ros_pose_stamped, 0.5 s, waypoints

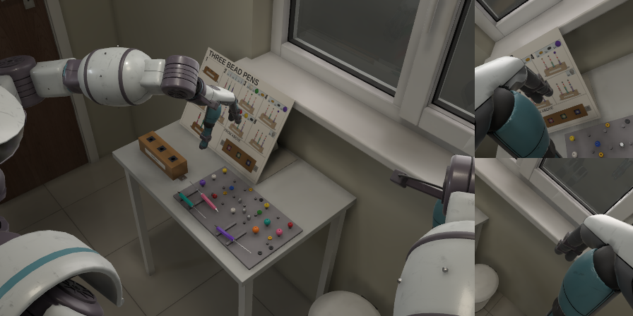R 595 -582 1175, 0 0 -100, 100 0 0, 119, tips 21 -14 152, 30 130 154, 6 130 155. L 778 55 983, 0 0 -100, -100 0 0, 119, tips 22 14 152, 30 -130 154, 6 -130 154. Base. Camera -33 -611 1823, 59 44 -67, 60 -80 0
right_pose: {position: {x: 0.5947, y: -0.5822, z: 1.1751}, orientation: {x: 0.707, y: 0.707, z: 0.001, w: 0.000}}
right_gripper: {position: 0.1190}
right_thumb: {thumb_x: 0.0213, thumb_y: -0.0135, thumb_z: 0.1519}
right_index: {index_x: 0.0300, index_y: 0.1296, index_z: 0.1536}
right_middle: {middle_x: 0.0057, middle_y: 0.1302, middle_z: 0.1545}
left_pose: {position: {x: 0.7777, y: 0.0551, z: 0.9830}, orientation: {x: 0.707, y: -0.707, z: 0.000, w: 0.000}}
left_gripper: {position: 0.1190}
left_thumb: {thumb_x: 0.0216, thumb_y: 0.0135, thumb_z: 0.1519}
left_index: {index_x: 0.0299, index_y: -0.1296, index_z: 0.1536}
left_middle: {middle_x: 0.0058, middle_y: -0.1302, middle_z: 0.1545}
base: {forward: 0.0000, left: 0.0000, turn_left: 0.000}

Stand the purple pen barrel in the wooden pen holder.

right_pose: {position: {x: 0.5945, y: -0.5823, z: 1.1752}, orientation: {x: 0.707, y: 0.707, z: 0.000, w: 0.000}}
left_pose: {position: {x: 0.7777, y: 0.0548, z: 0.9829}, orientation: {x: 0.707, y: -0.707, z: 0.000, w: 0.000}}
base: {forward: 0.0139, left: 0.0247, turn_left: -0.044}
